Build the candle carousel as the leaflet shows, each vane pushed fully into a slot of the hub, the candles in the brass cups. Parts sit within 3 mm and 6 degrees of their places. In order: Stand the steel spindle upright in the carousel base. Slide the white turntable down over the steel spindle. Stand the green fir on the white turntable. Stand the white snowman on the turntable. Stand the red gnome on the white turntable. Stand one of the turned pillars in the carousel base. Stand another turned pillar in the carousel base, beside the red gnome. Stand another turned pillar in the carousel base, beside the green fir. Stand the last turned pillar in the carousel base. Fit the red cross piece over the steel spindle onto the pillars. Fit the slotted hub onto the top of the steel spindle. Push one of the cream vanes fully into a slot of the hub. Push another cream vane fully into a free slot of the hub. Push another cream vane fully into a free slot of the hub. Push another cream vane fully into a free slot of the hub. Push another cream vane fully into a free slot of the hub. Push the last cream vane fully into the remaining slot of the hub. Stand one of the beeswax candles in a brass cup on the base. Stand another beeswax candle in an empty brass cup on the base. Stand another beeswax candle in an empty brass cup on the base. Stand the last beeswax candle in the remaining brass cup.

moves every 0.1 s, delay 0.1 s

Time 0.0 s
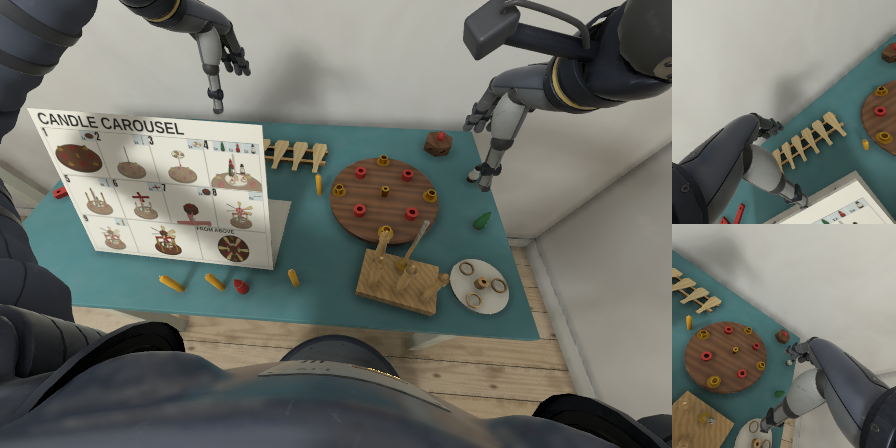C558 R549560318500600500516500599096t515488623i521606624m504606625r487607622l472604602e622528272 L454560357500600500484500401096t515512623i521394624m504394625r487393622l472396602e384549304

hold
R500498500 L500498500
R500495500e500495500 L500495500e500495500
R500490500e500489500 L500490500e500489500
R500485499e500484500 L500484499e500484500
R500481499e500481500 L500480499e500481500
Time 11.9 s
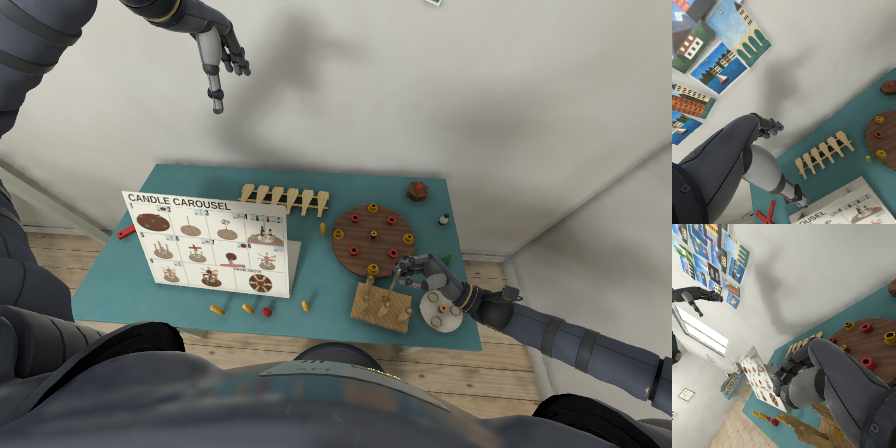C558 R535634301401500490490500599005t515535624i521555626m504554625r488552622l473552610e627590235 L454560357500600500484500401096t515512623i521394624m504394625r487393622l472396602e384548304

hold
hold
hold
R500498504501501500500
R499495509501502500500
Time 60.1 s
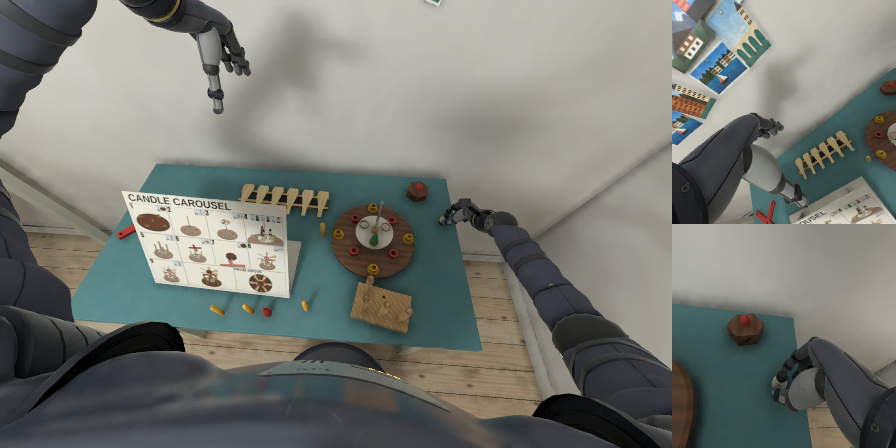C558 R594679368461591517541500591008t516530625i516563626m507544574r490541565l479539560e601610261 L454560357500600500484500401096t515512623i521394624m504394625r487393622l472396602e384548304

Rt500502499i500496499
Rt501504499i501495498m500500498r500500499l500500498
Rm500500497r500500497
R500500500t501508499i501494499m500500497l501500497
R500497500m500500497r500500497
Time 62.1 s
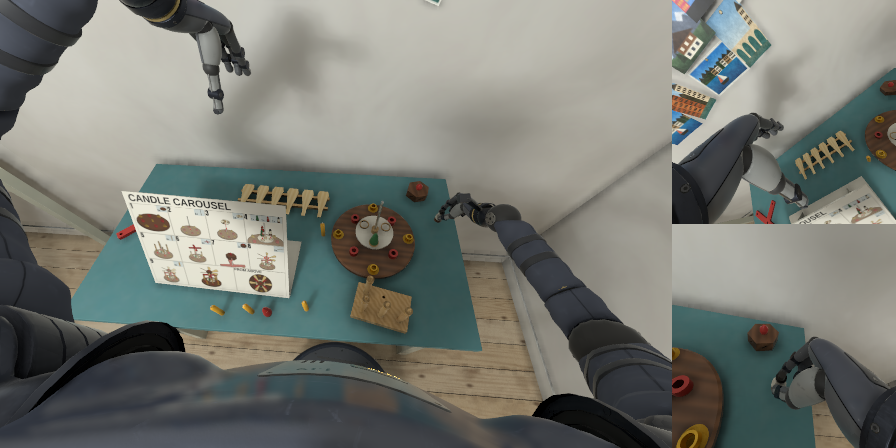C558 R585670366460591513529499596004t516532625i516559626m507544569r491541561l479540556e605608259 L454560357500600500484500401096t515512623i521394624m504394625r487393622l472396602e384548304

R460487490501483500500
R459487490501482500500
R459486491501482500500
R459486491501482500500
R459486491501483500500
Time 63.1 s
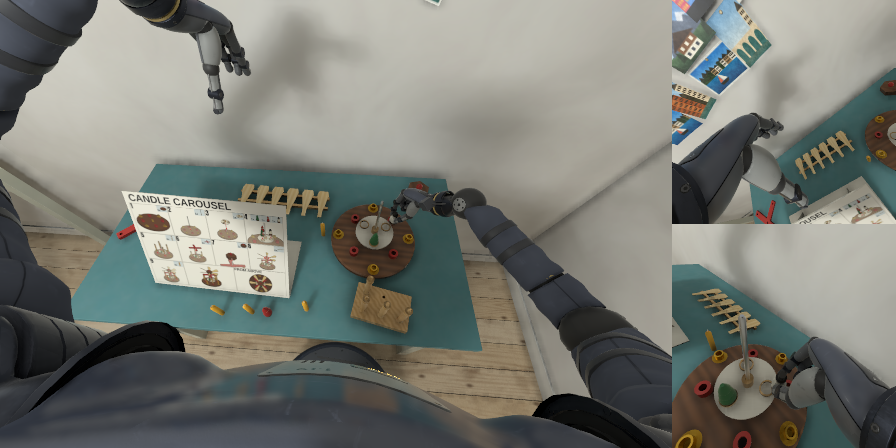C558 R543657355460591491467495594004t516532625i516559626m507544569r491541561l479540556e603607264 L454560357500600500484500401096t515512623i521394624m504394625r487393622l472396602e384548304

R491509499500497501500
R497509499500499501500
R500506500
hold
hold
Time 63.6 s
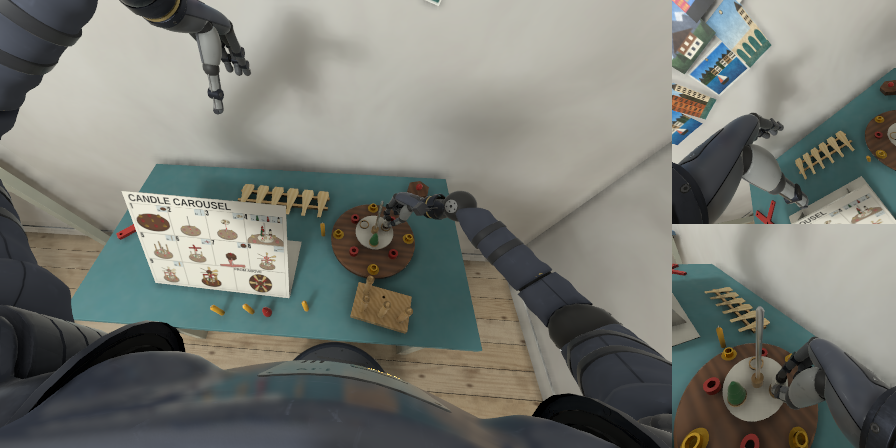C558 R540661354460591489463495593004t516532625i516559626m507544569r491541561l479540556e600609265 L454560357500600500484500401096t515512623i521394624m504394625r487393622l472396602e384548304

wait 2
R501501500
R501502500
R500503500
R499504500
R500506500
hold
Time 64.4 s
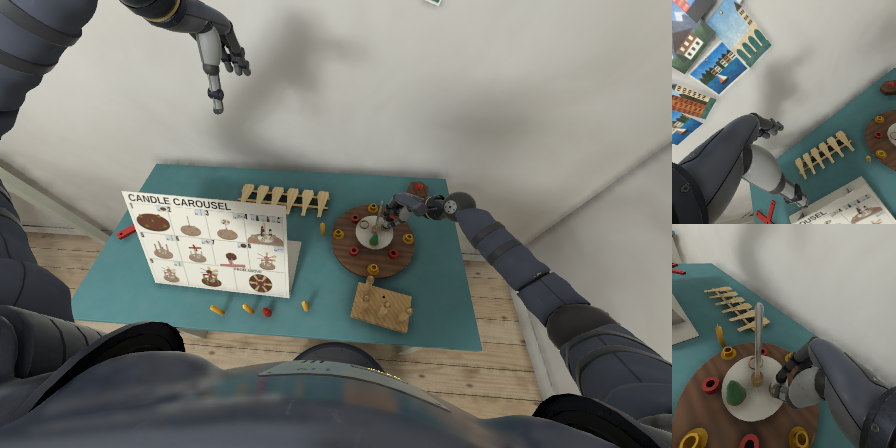C558 R540662354460591489463495593004t516532625i516559626m507544569r491541561l479540556e599609265 L454560357500600500484500401096t515512623i521394624m504394625r487393622l472396602e384548304

hold
R500500499500500499500
hold
hold
Rt500505499i500496499
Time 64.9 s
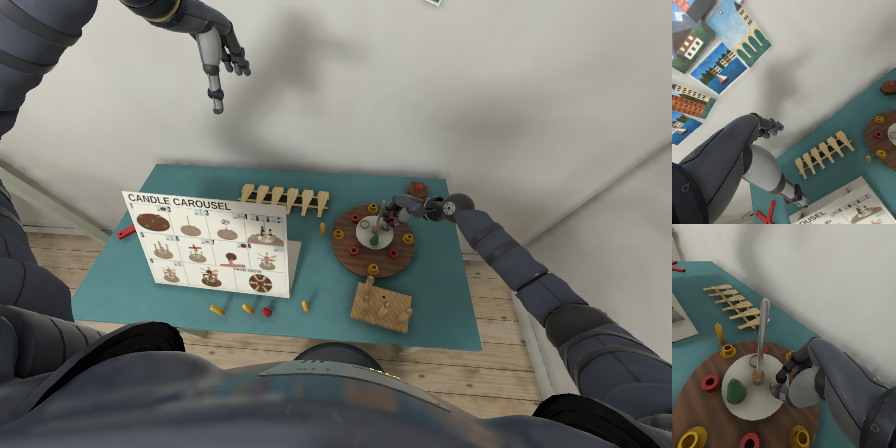C558 R540663354460591489463495593004t516532625i516559626m507544569r491541561l479540556e599609265 L454560357500600500484500401096t515512623i521394624m504394625r487393622l472396602e384548304

Rt500502500i500499500
Rt500499500i500501500
Rt500498500i500502500
R500500500t500496500i500503500
Rt500496500i499504500
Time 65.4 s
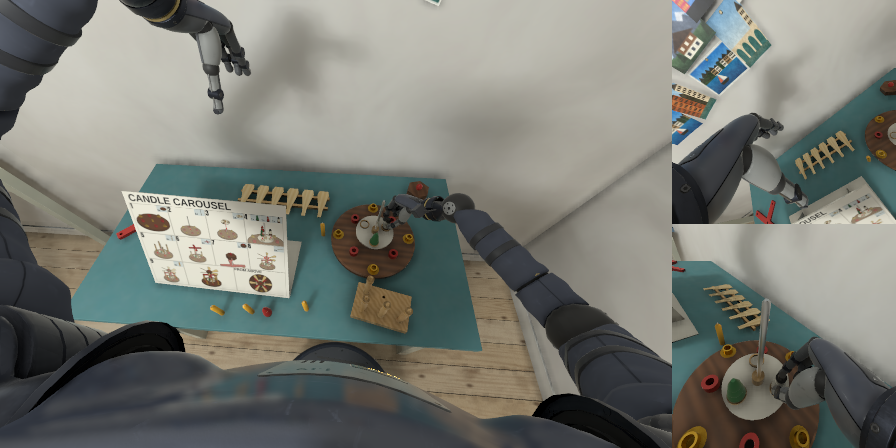C558 R540663354461591489463495593006t515531625i516561626m507544569r491541561l479540556e599609265 L454560357500600500484500401096t515512623i521394624m504394625r487393622l472396602e384548304

Rt500490499i499511499m500500502r500500502l500500502
Rt500493499i500509499m500499503
Rt500496499m500499504
Ri500502500m499500502r500500502l500500502
Rm499501502
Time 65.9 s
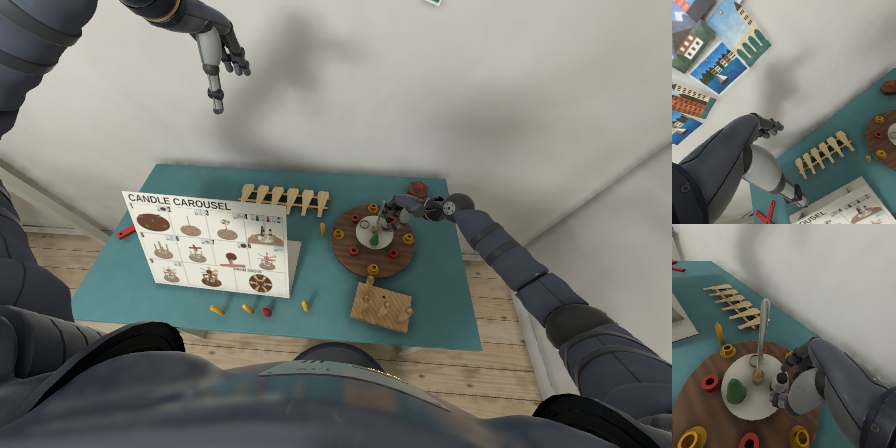C558 R540663354461591489463495593020t515522624i515571625m507543572r491541563l479540558e599609265 L454560357500600500484500401096t515512623i521394624m504394625r487393622l472396602e384548304

Rr499500502
Rm500500502l500499501
hold
Rr500500501
hold
Li499500500m500507500r500502500
Li497500500m500533494r500520501l501508504
Li495500500m501555473r501551487l503537506
Lm502550457r502562457l507561486
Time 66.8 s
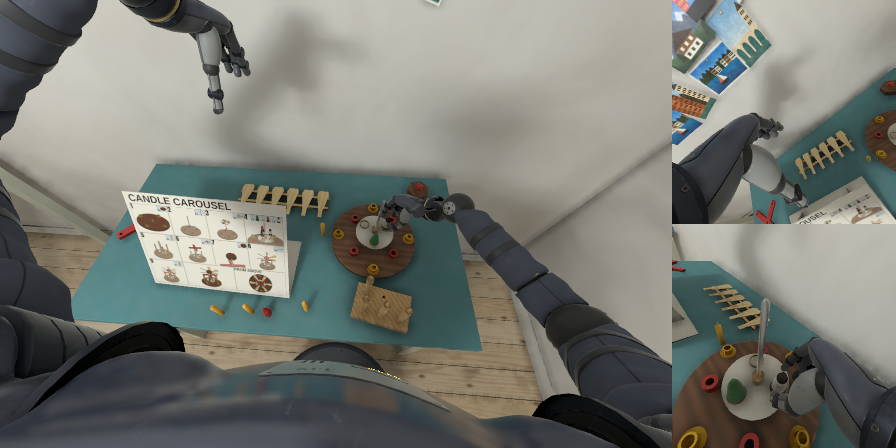C558 R540663354461591489463495593021t515522624i515572625m506543574r490540566l478539560e599609265 L454560357500600500484500401096t515512623i520394624m504407625r488400622l472398603e384548304

Li497500500m502526462r502540448l506552460
Lm501508479r502514464l504525456
Lr501501485l500503475
Lm500500495r500500495l500500492
R500499500 Lt500496501i500508501m500500496r500499497l500500495
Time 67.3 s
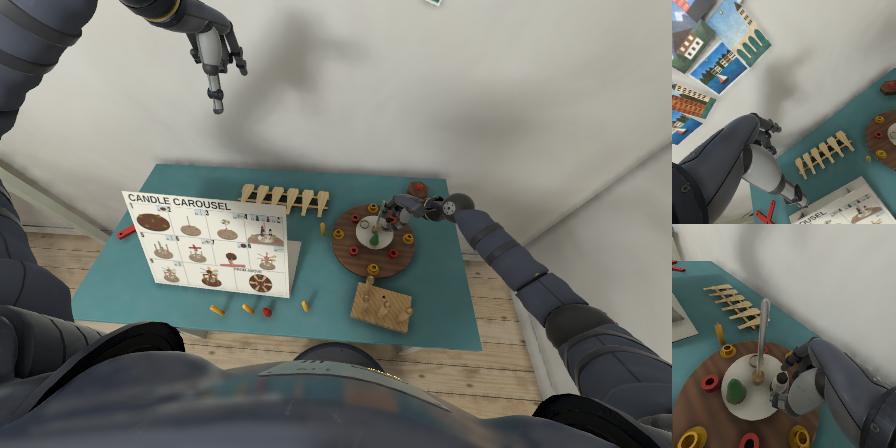C558 R540663354461591489463495593021t515522624i515572625m506543574r490540566l478539560e599609265 L454560357500600500484500401071t515512623i515395624m506457578r490460569l479461565e384548304

R502495501 L498504497500501499500t500488501i500516501
R505490501 L497509494499503498500t500487501i500515501r500500499
R508482502 L493517490498506495500t500487500i500513500
R510476503e512489503 L491525486497509493500t500488500i500513500
R508478503 L490535480496511491500t500487500i500512500
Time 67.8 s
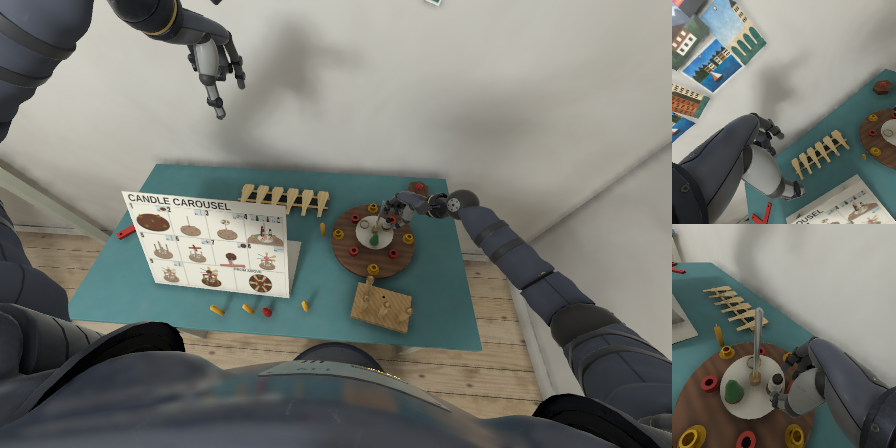C558 R542659355461591489463495593021t515522624i515572625m506543574r490540566l478539560e601608265 L452564355504600498480499402048t515498624i515413625m506457574r490460566l478461560e380551299

R505486501 L492541476495513490500t500487500i500511500
R503493500 L499544473496512490500t500489500i500505500
R502498500 L507544473496511491500t500496500i500501500
L515543473497509493500t500494499i501509498m500500499r500500499l501499499
L522541474498507494500t500499500i500503500m500499500r500499500l501500500
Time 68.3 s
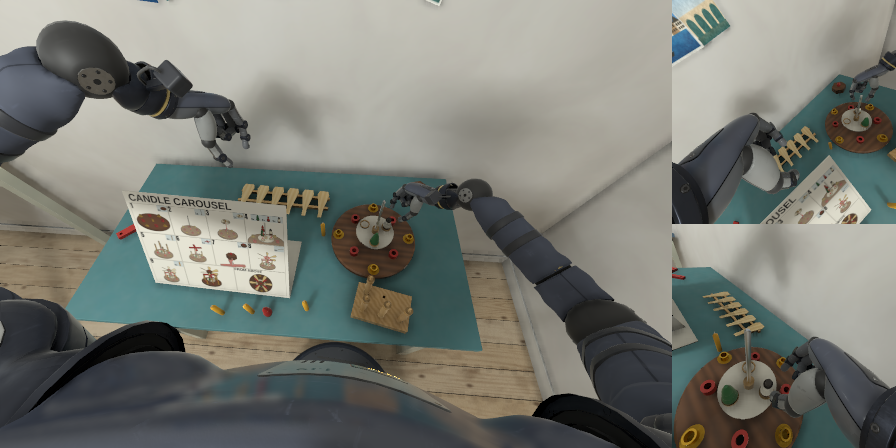C558 R545652356461591489463495593021t515522624i515572625m506543574r490540566l478539560e605605266 L452586342519598488458497409025t515481624i515426625m506457574r490460566l478461560e369555279

L527539474498505495500t500494499i500506499r500500499
L529537475498504497500t501483496i501515496m500500497r500500498l500500498
L528537475499503497500t500498500i500501500m500501500r500500501l500499500
L524539474499503497500t499505501i499493502m500500501r500500501l500500501
L518542473499503497500t499509502
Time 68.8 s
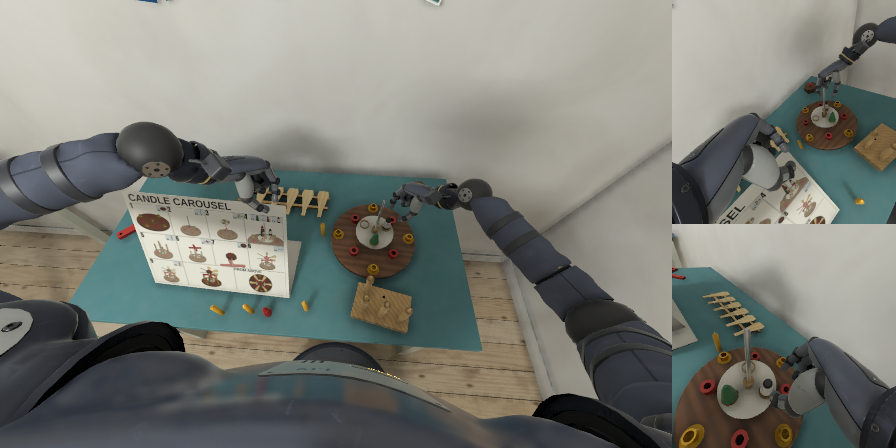C558 R545652356461591489463495593021t515522624i515572625m506543574r490540566l478539560e604605266 L466607327525595483450498414006t516469622i516440623m506457572r490460565l479461558e369561278

L511544473499503497500
L502545473499504497500
L494546474499504498500
L487546476499503498500
L481544477499503497500
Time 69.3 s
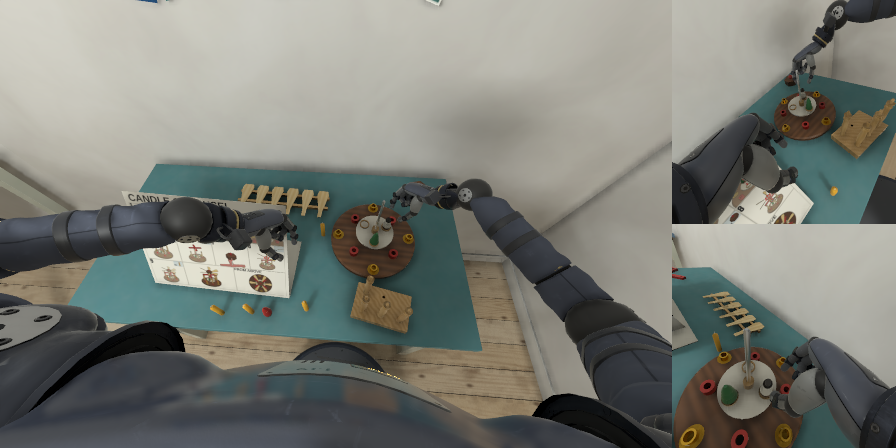C558 R545652356461591489463495593021t515522624i515572625m506543574r490540566l478539560e604605266 L470631313529594479444499417020t515478624i515429626m506456574r490460566l479461560e369568275

L475542479499503498500
L471541480499502498500
L469540481499502498500
L469538482499503498500
L473534484
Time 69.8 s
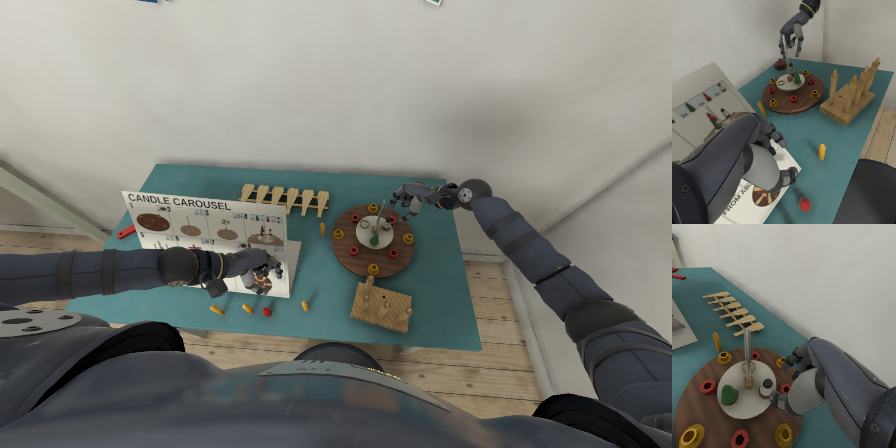C558 R545652356460591489463495593021t515522624i515572625m506543574r490540566l478539560e604605266 L457654301532592476440500420020t515478624i515429626m506456574r490460566l479461560e366566267

L478528487499501499500
L485519491499501499500
L491511496
L496505497500501500500
hold
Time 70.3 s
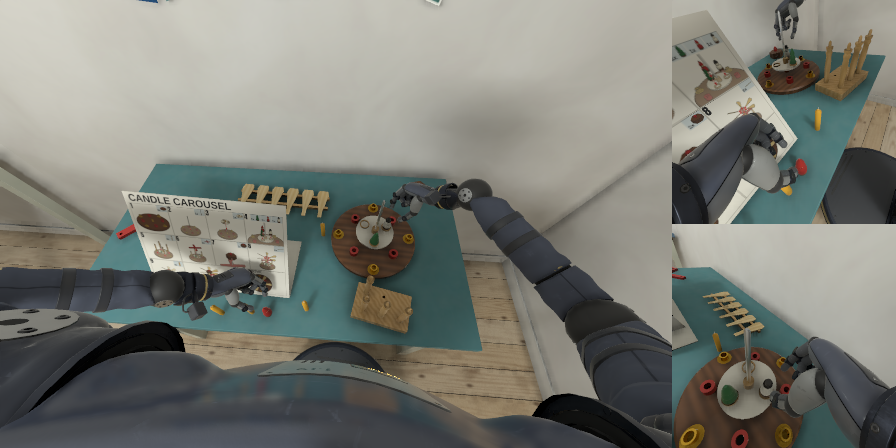C558 R545652356461591489463495593021t515522624i515572625m506543574r490540566l478539560e604605266 L446668294533591474438500422020t515478624i515429626m506456574r490460566l479461560e366566267

hold
hold
L501503499
L502507498
L504511497
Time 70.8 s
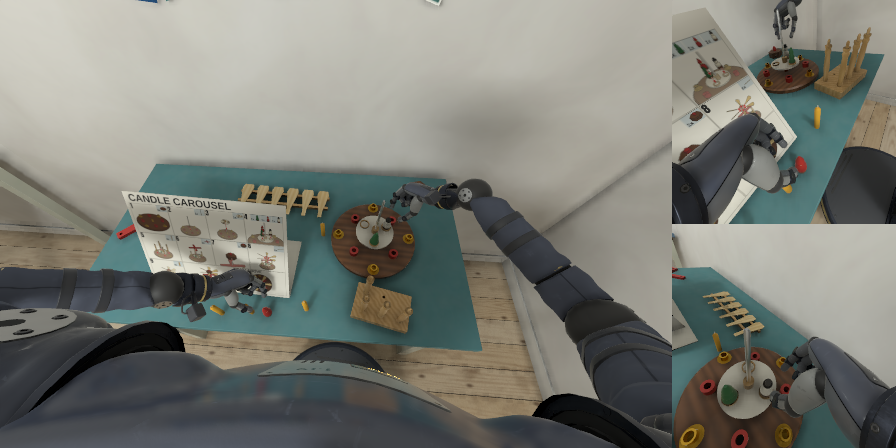C558 R545652356461591489463495593021t515522624i515572625m506543574r490540566l478539560e604605266 L446668294533591474437500422020t515478624i515429626m506456574r490460566l479461560e366566267

L505515496
L506516495
L506515495500499500500
L504512496
L503508498
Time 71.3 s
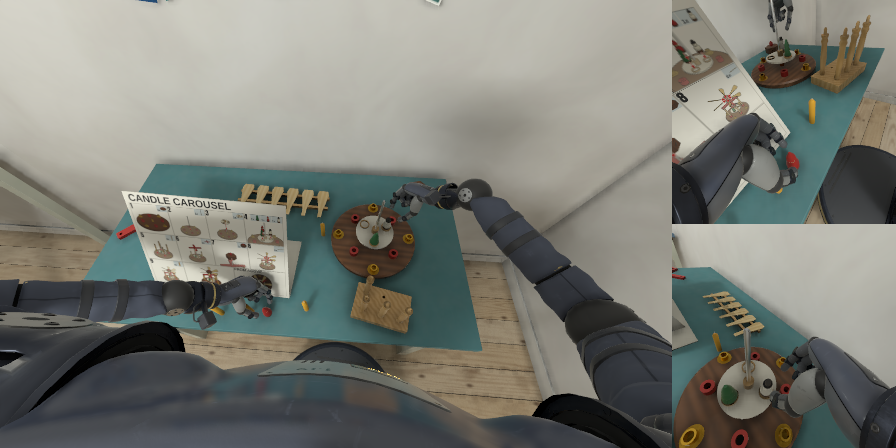C558 R545652356461591489463495593021t515522624i515572625m506543574r490540566l478539560e604605266 L449676292533591474437500422020t515478624i515429626m506456574r490460566l479461560e368575265

L501504499
hold
L500500500
Lt500496500i500505500
Lt500495500i500506500
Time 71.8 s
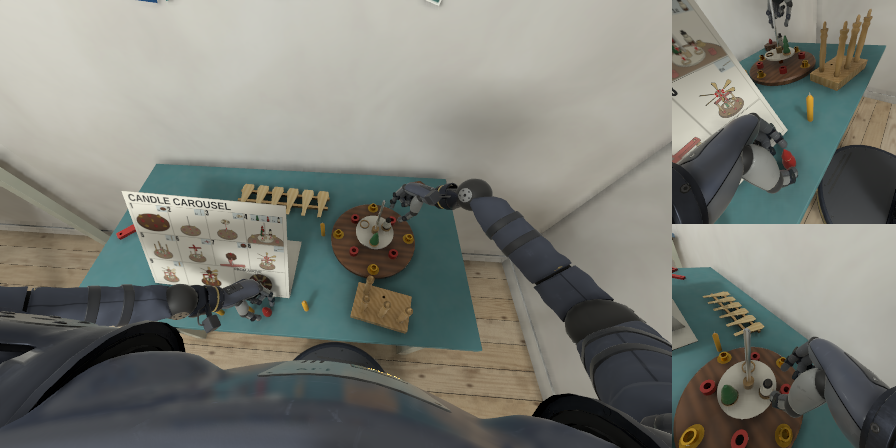C558 R545652356461591489463495593021t515522624i515572625m506543574r490540566l478539560e604605266 L449678291533591474438500422020t515478624i515429626m506456574r490460566l479461560e368577264

L500500500i500506500
Lt500496500i500506500
Lt500496500i500506500
Li500506500
Lt500496500i501506500
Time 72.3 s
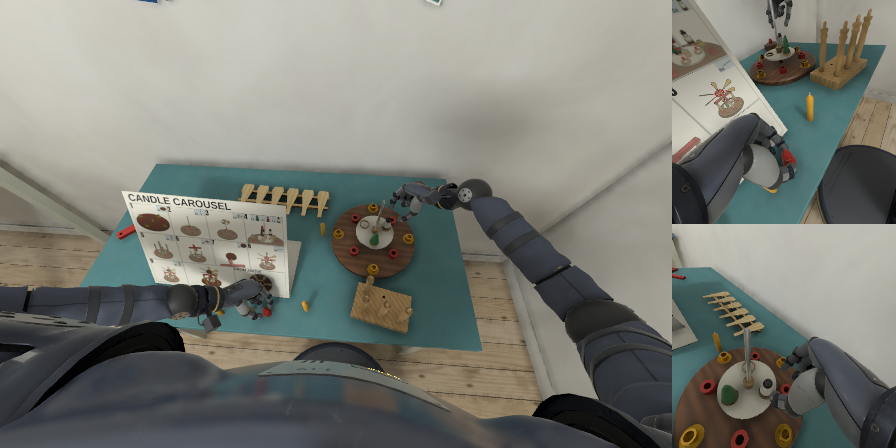C558 R545652356461591489463495593021t515522624i515572625m506543574r490540566l478539560e604605266 L449678291533591474438500422009t515471624i515438626m506456574r490460566l479461560e368577264

Lt500496500i501506500
Lt500496500i501507499
Lt500498499i500505498l500500499
Lt501496499i501505498m500500497r500500498l500500498
Lr500500497l501500497
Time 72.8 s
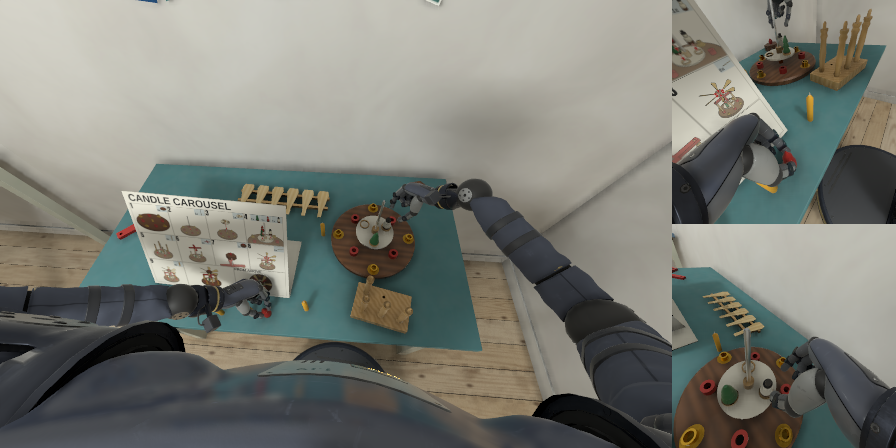C558 R545652356461591489463495593021t515522624i515572625m506543574r490540566l478539560e604605266 L449678291533591474438500422004t515469625i516444626m506456574r490460566l479461560e368577264

Li501503499m500500497r500500497
L500497500m500500497r500500497l500499498
L500494500
L500490500
L500487500
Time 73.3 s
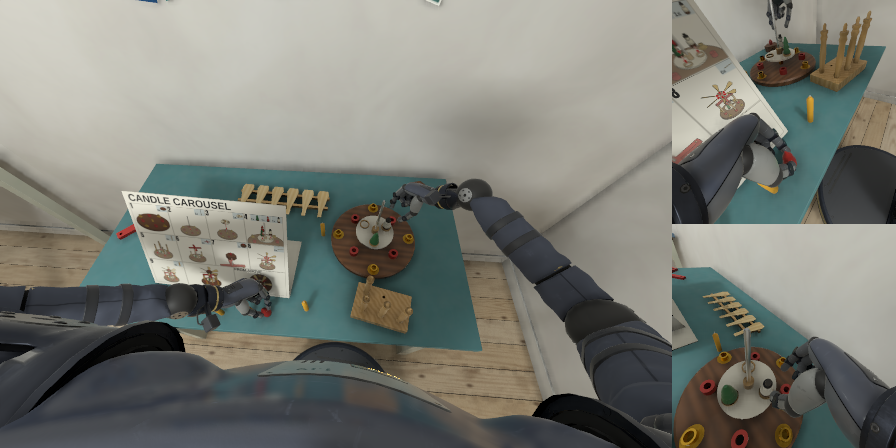C558 R545652356461591489463495593021t515522624i515572625m506543574r490540566l478539560e604605266 L449677291533591474438500422004t515469624i517443626m506456569r490460562l479460556e368576264

L500488500
L500492500m500500499r500499499l500500499
L501496500
hold
hold
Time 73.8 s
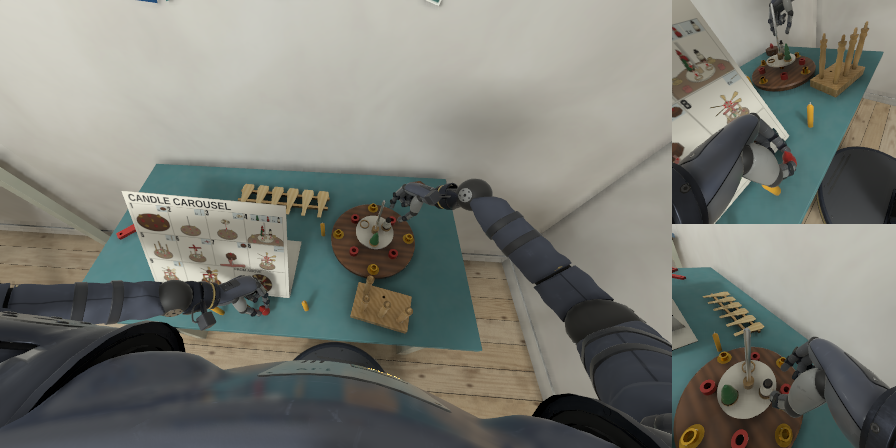C558 R545652356461591489463495593021t515522624i515572625m506543574r490540566l478539560e604605266 L449672291533591474438500422004t515469624i517443626m506456568r490459561l478460555e367573263

R501496501 L501496502
R504492501 L503490505
R507484502 L505481509
R510477503 L507473513
R513470504 L510465519
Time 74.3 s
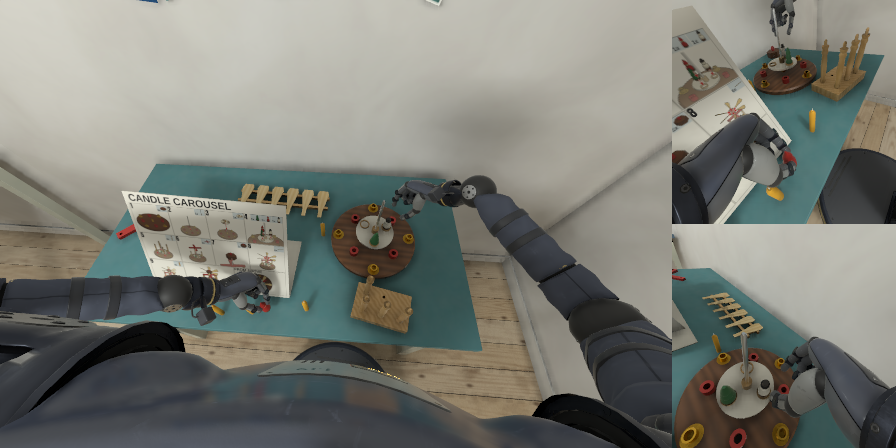C558 R546649356461591489463495593021t515522624i515572625m506543574r490540566l478539560e606603266 L451668294533591474438500422004t515469624i517443626m506456568r490459561l478460555e366570264

R515466504 L511459522e499479511
R514468504 L512456523
R512474503 L512455524500499500500
R507482502 L512455523
R505489501 L512455524
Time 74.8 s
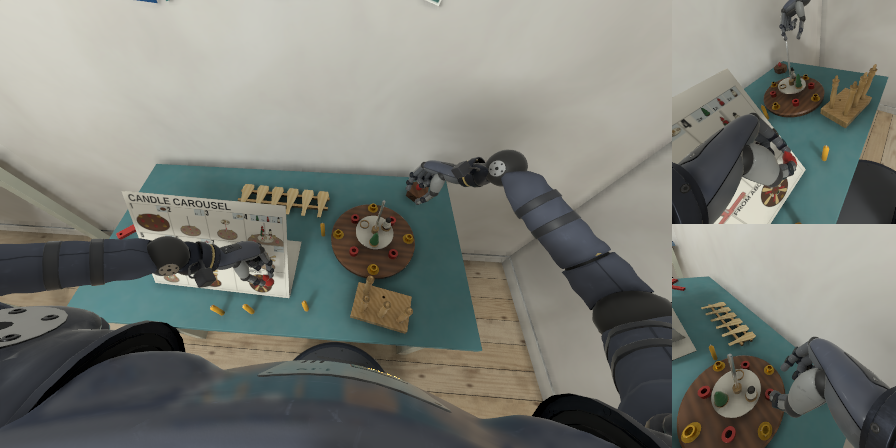C558 R553633358461591489463495593021t515522624i515572625m506543574r490540566l478539560e611597267 L456646305533591474438500421004t515469624i517443626m506456568r490459561l478460555e365560268

R503495501 L512455524
L513455524500499500500
L513455524
L512455524
L512455524
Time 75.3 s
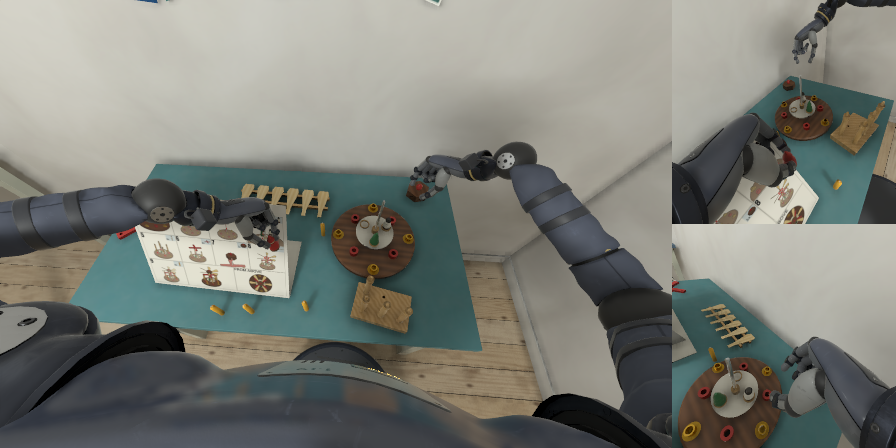C558 R555630359461591489463495593021t515522624i515572625m506543574r490540566l478539560e611596268 L463621318533591474439500421004t515469624i517443626m506456568r490459561l478460555e366558271

L512456524500499499500
L514459524500497499500
L517464524500495500500
L523475522500492500500
L527488520500488501500e519507532
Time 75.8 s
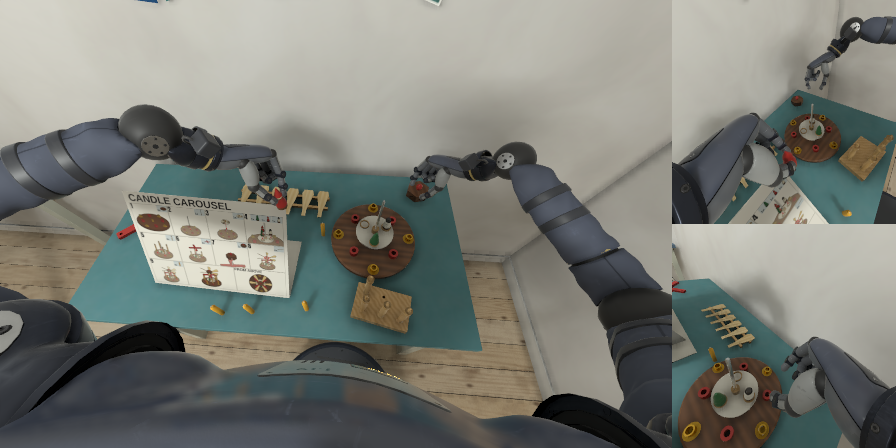C558 R555630359461591489463495593021t515522624i515572625m506543574r490540566l478539560e612596268 L471598332534591476442500418004t515469624i517443626m506456568r490459561l478460555e371560283

L530504518500486501500e520509531
L530517516501485500500e523515528
L530530513501487500500e525524524
L529539512501488500500
L528543511501488500500
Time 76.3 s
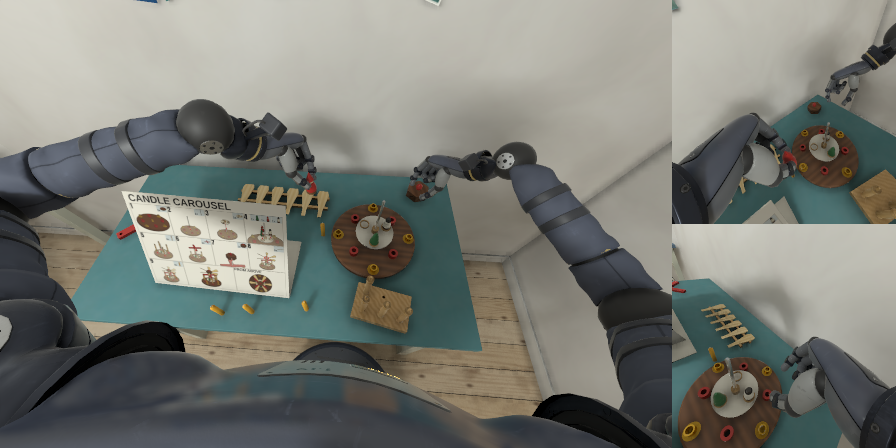C558 R555630359461591489463495593021t515522624i515572625m506543574r490540566l478539560e611596268 L486602342538591485464500407004t515469624i517443626m506456568r490459561l478460555e383568299

L528543511501488501500
L528544510501489501500
L528544510501489500500
L528544511500489500500e535531507
L528544511500489501500e537529505
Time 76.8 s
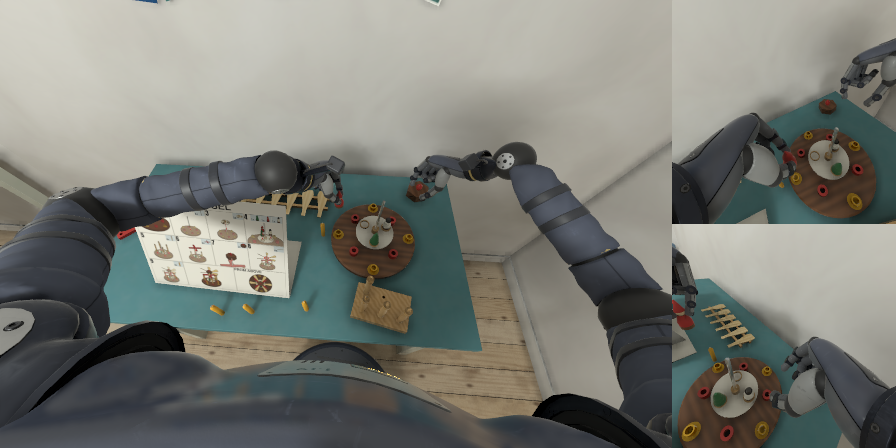C558 R555630359461591489463495593021t515522624i515572625m506543574r490540566l478539560e611596268 L502625348540591494484500401004t515469624i517443626m506456568r490459561l478460555e400586306

L528543510501488501500e539529502
L528543510501488501500
R500500499 L525540509501490501500
L522537507501492500500
L515531505500494500500
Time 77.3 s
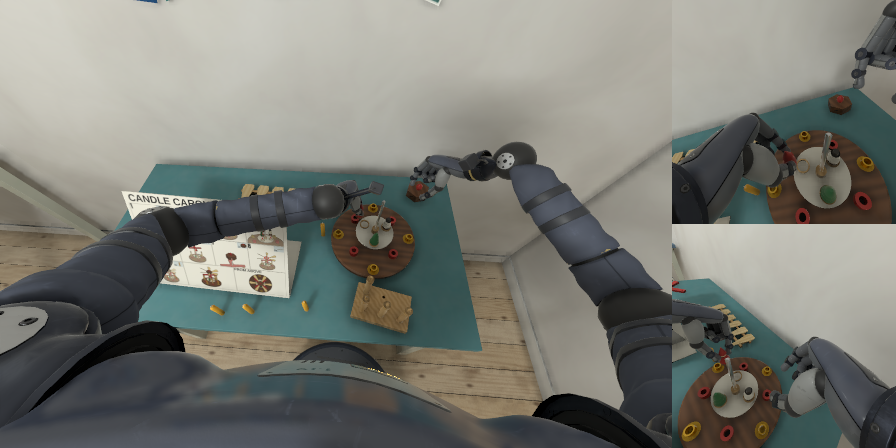C558 R555630359461591489463495593021t515522624i515572625m506543574r490540566l478539560e611596268 L517648355540592503505501400004t515469624i517443626m506456568r490459561l478460555e421600307

L508525503500496500500
L502519501e508506497
L500514500e503503498
L500507500e502502499
hold
